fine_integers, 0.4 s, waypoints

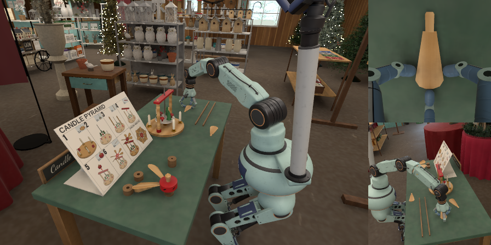R 321 -582 4, 0 0 -100, 68 -73 1, 51, tips 0 -34 135, 29 16 134, -29 17 134. Base. Camera 292 836 624, 4 -88 -47, -100 -6 2
32052,-58158,393,29210,11435,51,5078,0,-3393,13480,2860,1644,13445,-2882,1657,13448,0,0,0

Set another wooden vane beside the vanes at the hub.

32104,-58109,13,29201,11427,54,3023,0,-2934,13358,2249,1278,13170,-2218,1317,13167,-2,0,0
